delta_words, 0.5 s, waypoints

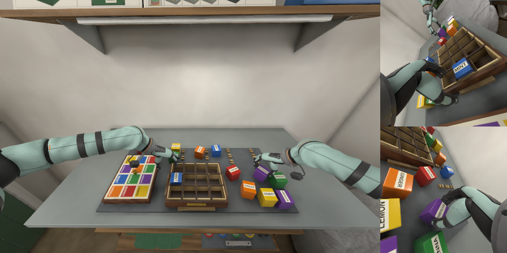R 311 466 347, 0 100 0, -60 0 80, 41, tips 13 12 105, 20 66 105, 6 66 105. L -101 443 355, 2 100 3, -97 3 -26, 58, tips 12 -4 104, 20 -74 106, 5 -74 105. Base. Camera 538, 0 56 83, 100 1 0

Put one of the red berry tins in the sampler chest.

R left 75 up 51 away 7 ccw 15 close 15t501511499i500494499m500494499 L left 92 away 88 tipnear 1 ccw 35 open 1t500500500i500500500m500500500 B500500500
